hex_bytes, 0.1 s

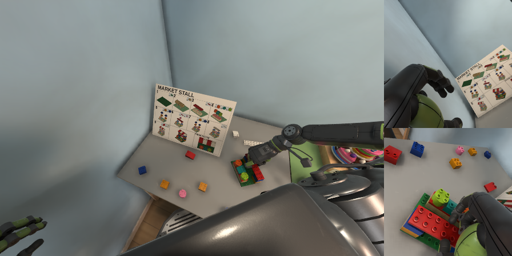R 292 586 246, 2 100 -3, -98 2 -20, 16, tips 17 25 107, 17 67 108, 6 45 63, -10 43 56, -22 41 51. L -344 366 -5, 33 64 69, -29 77 -57, 42, tips 15 -18 124, 24 -76 126, 6 -75 125, -10 -40 66, -21 -39 59. Base. Head -19 51. Camera 637, 0 77 63, 100 0 0

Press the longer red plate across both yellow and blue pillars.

7F57FC816800800800FD58008008008008008008008008008008008008008008008008008008008008008EA800800800800800800800800800800800800800800800800800800800800
